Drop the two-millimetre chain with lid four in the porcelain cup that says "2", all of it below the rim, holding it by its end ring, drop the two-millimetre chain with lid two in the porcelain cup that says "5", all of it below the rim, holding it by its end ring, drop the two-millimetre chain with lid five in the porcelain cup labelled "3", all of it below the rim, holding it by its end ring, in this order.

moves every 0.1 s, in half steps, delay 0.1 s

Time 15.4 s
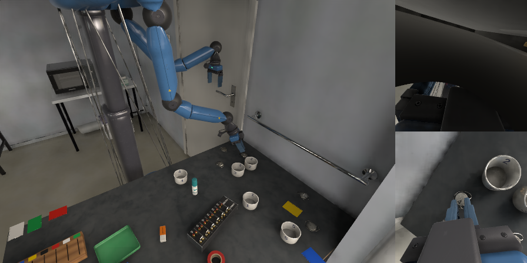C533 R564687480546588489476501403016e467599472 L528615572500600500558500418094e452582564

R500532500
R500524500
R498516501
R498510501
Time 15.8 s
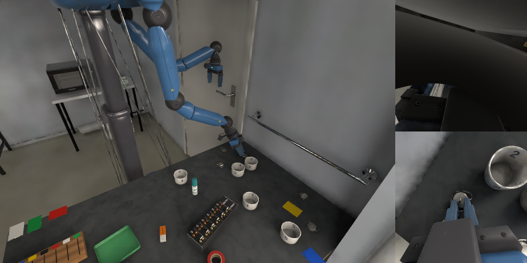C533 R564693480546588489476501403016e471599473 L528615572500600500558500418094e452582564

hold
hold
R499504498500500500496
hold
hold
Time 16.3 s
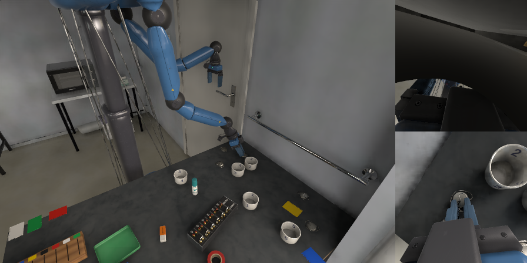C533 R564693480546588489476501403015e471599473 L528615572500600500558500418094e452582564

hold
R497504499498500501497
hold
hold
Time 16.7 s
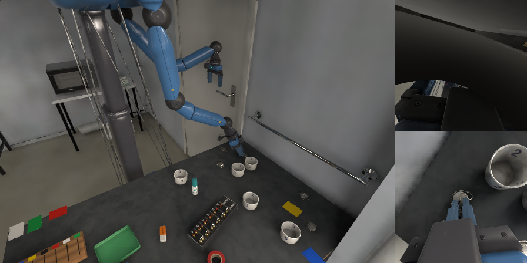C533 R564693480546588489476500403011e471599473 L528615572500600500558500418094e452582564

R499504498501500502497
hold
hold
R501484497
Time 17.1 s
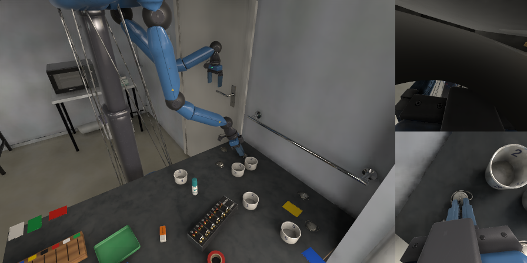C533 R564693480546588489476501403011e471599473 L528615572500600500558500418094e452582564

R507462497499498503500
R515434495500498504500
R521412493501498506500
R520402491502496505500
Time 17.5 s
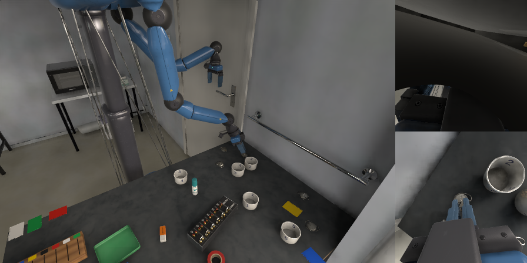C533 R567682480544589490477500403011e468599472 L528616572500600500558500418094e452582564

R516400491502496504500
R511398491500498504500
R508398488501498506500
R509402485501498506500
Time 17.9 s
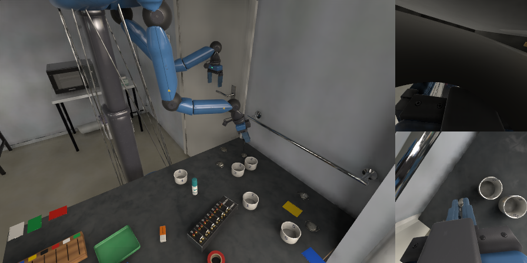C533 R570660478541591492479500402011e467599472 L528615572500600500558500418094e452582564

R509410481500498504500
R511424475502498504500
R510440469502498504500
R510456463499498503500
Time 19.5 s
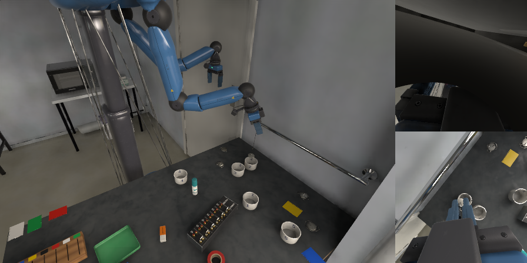C533 R575636454538592495486501401011e475598469 L528615572500600500558500418094e452582564

hold
hold
hold
hold
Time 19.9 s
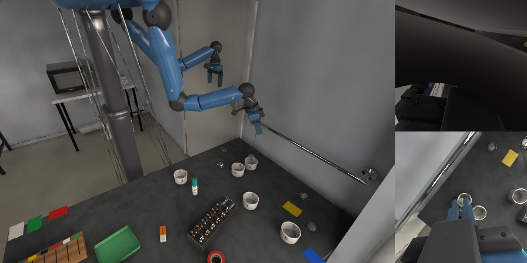C533 R575636454538592495485500401011e475598469 L528615572500600500558500418094e452582564

hold
hold
hold
hold
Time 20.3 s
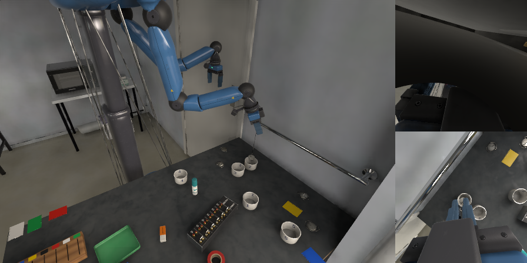C533 R575636454538592495485500401011e475598469 L528615572500600500558500418094e452582564

hold
hold
hold
hold
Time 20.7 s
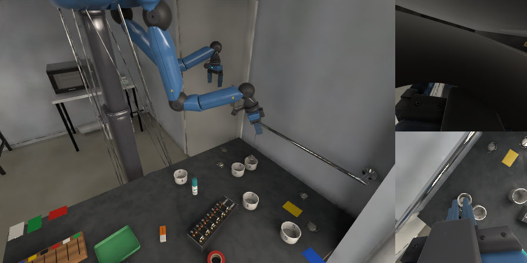C533 R575636454538592495485500401011e475598469 L528615572500600500558500418094e452582564

R500514500
R501532497
R501548497
R499560498
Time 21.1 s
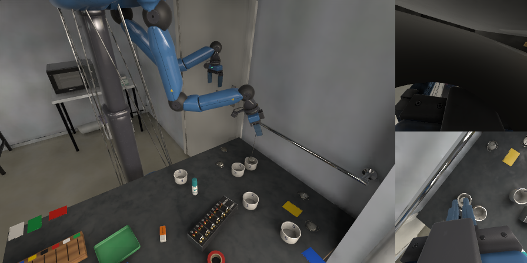C533 R575641454538592495486500401011e475598469 L528615572500600500558500418094e452582564

R499568498
R500570500
R498578501
R496586502
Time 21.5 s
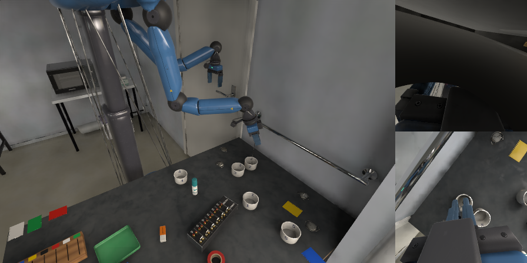C533 R575657454538592495485501401011e474598469 L528615572500600500558500418094e452582564

R494590501
R492588501
R488578503
R486564504
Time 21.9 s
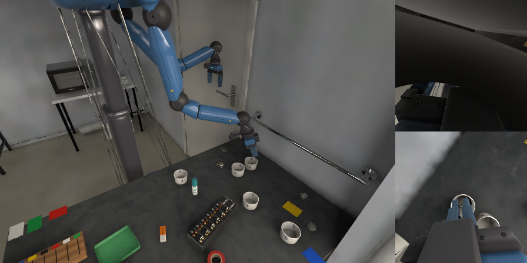C533 R574676454538592495485500401011e476598469 L528615572500600500558500418094e452582564

R488546503
R493528503500500500505
R496512502
hold
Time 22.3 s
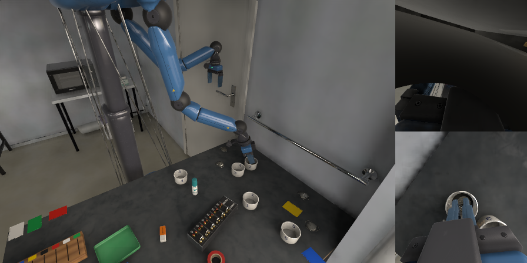C533 R572686455538592495485500401011e478598469 L528615572500600500558500418094e452582564

hold
hold
hold
hold
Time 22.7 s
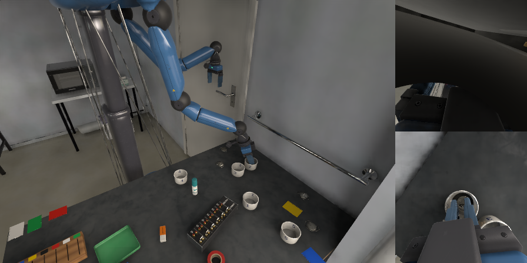C533 R572686455538592495485500401016e478598469 L528615572500600500558500418094e452582564

hold
hold
hold
hold
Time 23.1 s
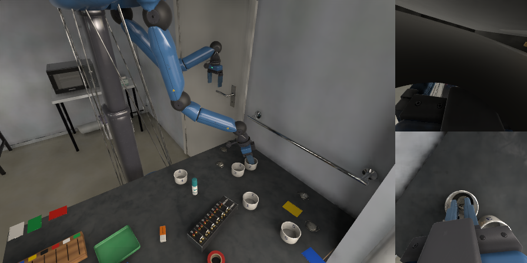C533 R572686455538592495485500401016e478598469 L528615572500600500558500418094e452582564

hold
hold
hold
hold
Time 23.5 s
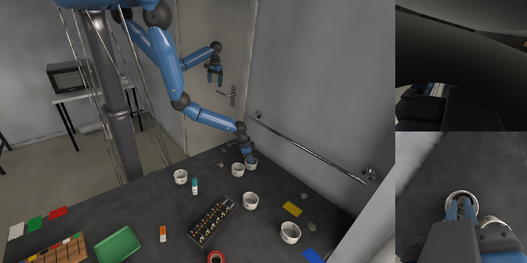C533 R572686455538592495485500401016e478598469 L528615572500600500558500418094e452582564

hold
hold
R500476500 L473498519501498493500
R498450496500502500500 L445498538502496484500
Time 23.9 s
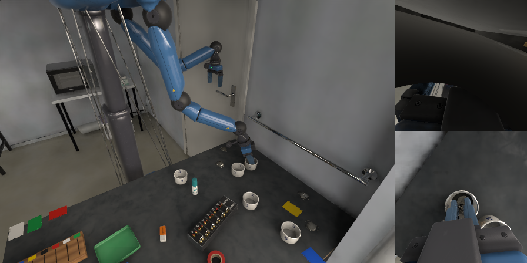C533 R572685455538592495485500401016e477598469 L527615572501600500558500418094e449584565

R498428481501514502500 L416500562504492479500
R496414462500526504500 L400502580505488476500
R497414434500534504500 L391504588507484477500
R499424409500538504500 L388506587508482479500
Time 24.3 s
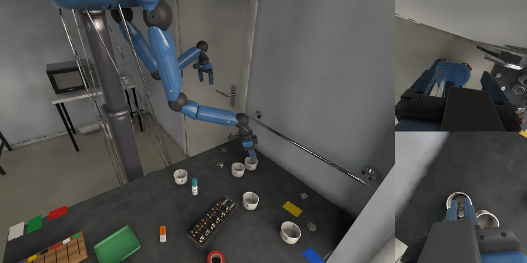C533 R572669449535593490473500404016e474598468 L508615587517598504563492423094e426595567

R501436394500538504500 L393506583510482483500
R502444387500540504500 L396508582512480488500
R499446384499540503500 L399510578512478492500
R496448383496540502500 L402510575510478493500
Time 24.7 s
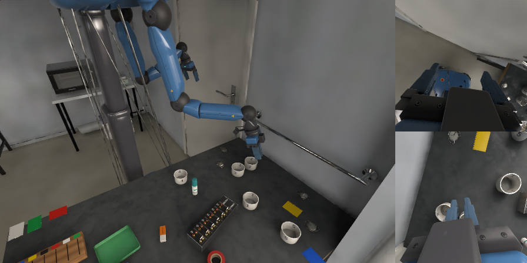C533 R572655426529594481446500416016e481597463 L484617605528595514572489432094e404599562

R497448385496540502500 L404512574509476496500
R497448385496538500500 L406512573508474499500
R497450385496538500500 L409512571507476501500
R497450385496538500500 L410514569508476503500
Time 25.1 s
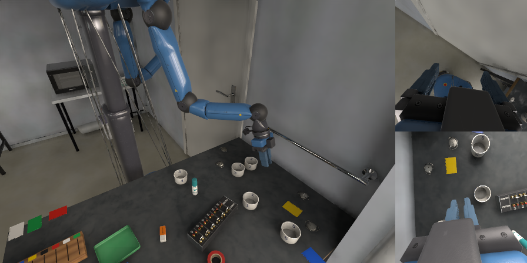C533 R571643401522593472424498435016e490593454 L463619620528593524583490445094e395599555

R497450385495538498500 L410516569506474504500
R496450388494538496500 L408516568506472504500
R496450388491538495500 L401516564505472506500
R495450391491538495500 L396516557505472506500
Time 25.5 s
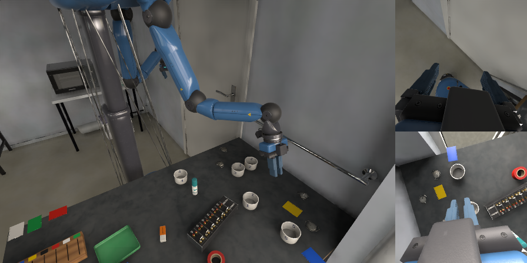C533 R571633375514592463408498460016e499586442 L443622635521592533592493462094e395599551

R496456403493534494500 L390518549502472505500
R496462418494526496500 L390518543502474505500
R497472440495518498500 L398516532503476507500
R499482463495512498500 L409514521501478506500
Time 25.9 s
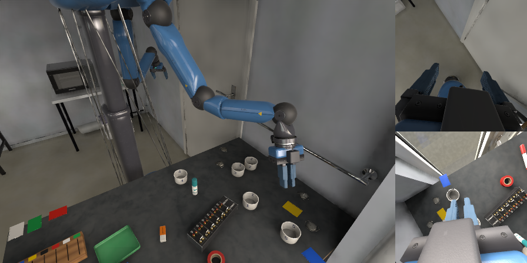C533 R570624355507590456402499483016e506577432 L420626644511592538598497480094e397599549

R499490483497508499500 L428512515500482504500
L449510509502488504500
R500500500 L474506505502492504500
L492502501
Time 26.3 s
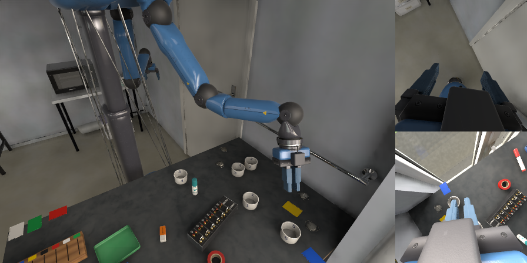C533 R570622352506589455401500487016e507576431 L406628647504592539600499491094e398599548

hold
hold
B502500500
B507498500
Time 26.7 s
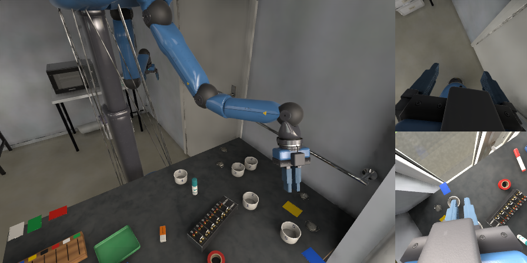C533 R570622351506589455401500487016e507576431 L406628647503592540600500492094e398599548

B514496500
B521495500
L507500501498500501500 B528494500
B533492500
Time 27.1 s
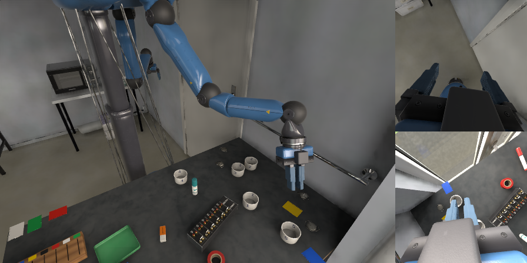C533 R576622354506589455401500487016e515576434 L412628649503592539600500492094e406599552

B536492501
L501500502 B538492501
B538491500
B536491500
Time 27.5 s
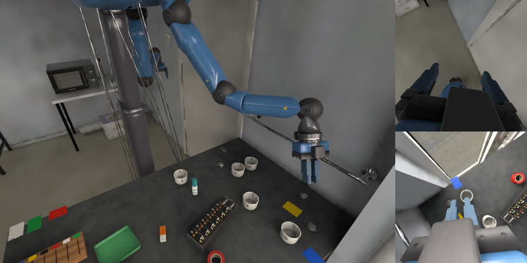C533 R593622361506589455401500487016e531576441 L428628656503592539600500492094e422599558

L499500498 B533492500
B529493500
R497498499 B524494500
B517496500
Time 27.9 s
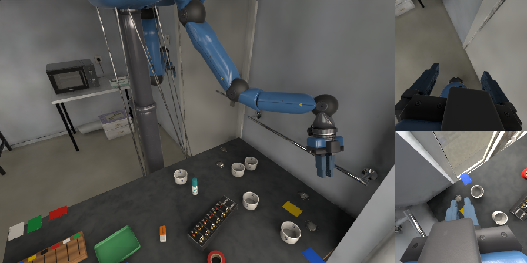C533 R606622366506589455401500487016e544576446 L441628661503592539600500492094e434599563

B510498500
hold
hold
hold
